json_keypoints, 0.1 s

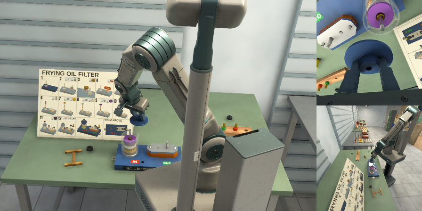R 428 100 216, 24 -33 -91, 80 60 -1, 30. Base. Camera -713 563 1060, 76 -37 -54, -41 -91 4
{"arm": {"points": [399.9, 140.3, 325.2, 408.1, 85.3, 216.0, 448.0, 114.9, 215.4]}, "base": [0.0, 0.0, 0.000]}

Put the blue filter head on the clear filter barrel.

{"arm": {"points": [404.0, 174.3, 309.3, 412.9, 121.1, 199.7, 450.2, 147.3, 199.6]}, "base": [0.0, 0.0, 0.001]}
